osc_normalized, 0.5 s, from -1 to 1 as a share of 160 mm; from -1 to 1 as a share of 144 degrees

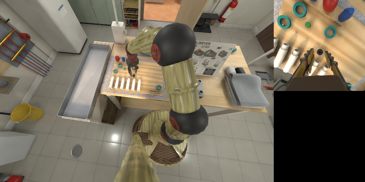R 525 262 64, 0 0 -100, 52 -86 0, 41. Base. Camera 35 199 794, 38 2 -92, 6 -100 0

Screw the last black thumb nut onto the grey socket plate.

[-0.016, -0.030, -0.160, 0.000, 0.000, 0.000, 0.38, 0.000, 0.000, 0.000]
